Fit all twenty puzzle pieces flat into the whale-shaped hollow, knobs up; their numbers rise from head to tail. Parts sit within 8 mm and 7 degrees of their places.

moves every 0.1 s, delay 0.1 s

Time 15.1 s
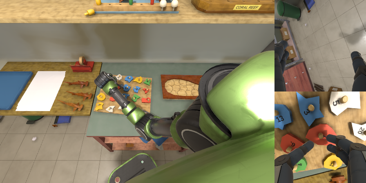C557 R456690373500600500474500403025t500478645i512521646m488521646e512650296 L366705194457579543568560458126t500575645i512426647m488426647e455658216 E468556

hold
hold
R501505500t500505500i500495500m500495500
R500510500500501500500
R500515499
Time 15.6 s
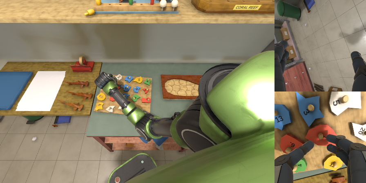C557 R456691373500600500474500403022t500480645i512519647m488519647e512650296 L366705194457579543568560458126t500575645i512426647m488426647e455658216 E468556

R500515499t500505500i500495500m500495500
R501513499t500505500i500495500m500495500
R501509500i500495500m500495500
R501505500t500505500i500495500m500495500
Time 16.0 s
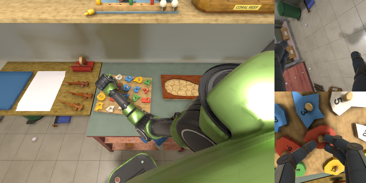C557 R456696373500600500473500404009t500487645i512513647m488513647e512651296 L366705194457579543568560458126t500575645i512426647m488426647e455658216 E468556

Rt500505500i500495500m500495500
Rt500499500i500501500m500495500
Rt500499500m500495500
Rt500502499i500497499m500499500
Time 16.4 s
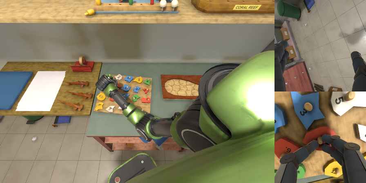C556 R456696373500600500473500404005t500488646i512512647m488508647e512651296 L366705194457579543568560458126t500575645i512426647m488426647e455658216 E468556

Rt500505499i500495499m500500499
hold
hold
R501490499t500503499
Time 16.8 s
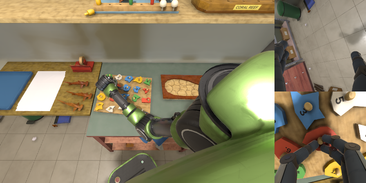C557 R456696373500600500473500404003t500489646i512512647m488507646e512651296 L366705194457579543568560458126t500575645i512426647m488426647e455658216 E468556

R501480499
R503469500500502500500
R506465501500506500500
R514469502500515500500
